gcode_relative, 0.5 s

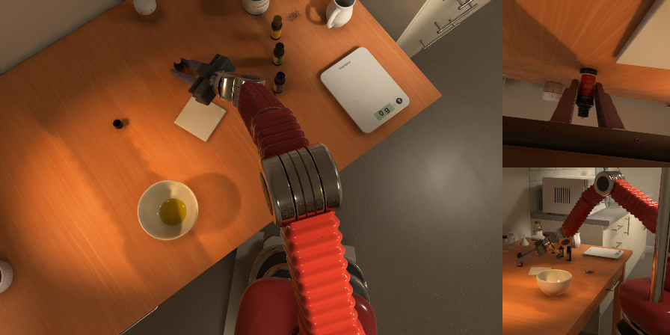R 696 476 34, 37 78 -50, -90 43 1, 30. Camera 241 206 1008, 20 2 -98, 16 -99 1

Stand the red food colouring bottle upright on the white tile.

G91 G1 X-22.6 Y-4.0 Z51.3 A0.2 B2.6 C1.5 S24.7
